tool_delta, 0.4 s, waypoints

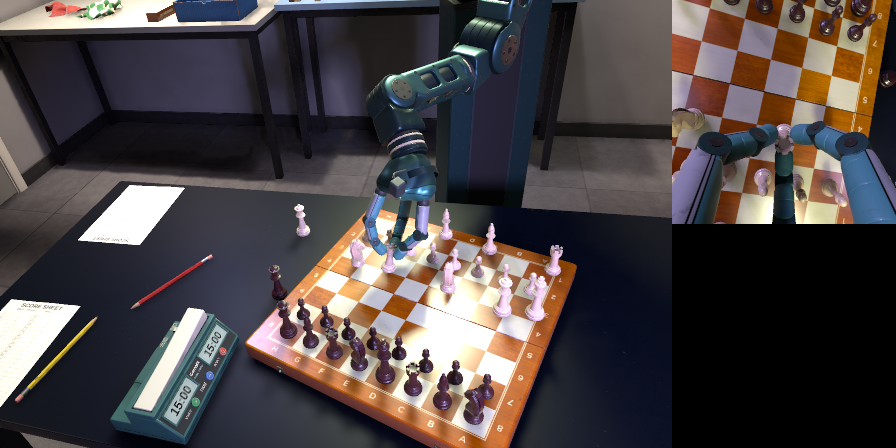R 39 558 657, -27 90 -34, -67 8 74, 15, tips 0 -15 152, 14 8 151, -14 8 151. Camera 631, -6 60 79, 100 10 0

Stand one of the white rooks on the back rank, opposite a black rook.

R503499467499496502485t500502500i498499499m502498499
